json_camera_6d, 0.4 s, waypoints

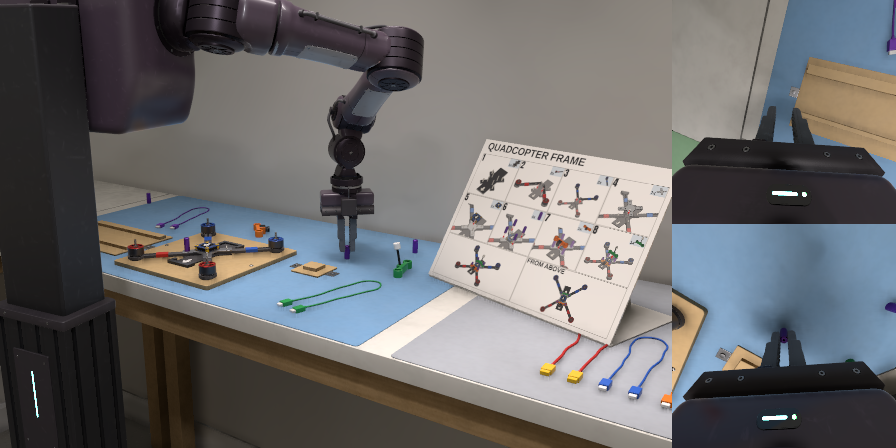R 24 46 1583, 1 97 26, 99 -4 10, 10. L -660 -104 1763, -9 79 60, 88 34 -33, 22. Base. Camera 494, -1 -96 -26
{"right": {"position": [0.024, 0.046, 1.583], "rotation": [-0.105, -0.257, 0.961, 0.994, -0.039, 0.098], "gripper": 0.010}, "left": {"position": [-0.660, -0.104, 1.763], "rotation": [0.467, -0.503, 0.727, 0.880, 0.344, -0.327], "gripper": 0.022}, "base": [0.000, 0.000, 0.000]}

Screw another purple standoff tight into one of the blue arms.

{"right": {"position": [0.014, -0.010, 1.568], "rotation": [-0.188, -0.256, 0.948, 0.982, -0.053, 0.181], "gripper": 0.000}, "left": {"position": [-0.660, -0.104, 1.763], "rotation": [0.467, -0.503, 0.727, 0.880, 0.344, -0.327], "gripper": 0.022}, "base": [0.000, 0.000, 0.000]}
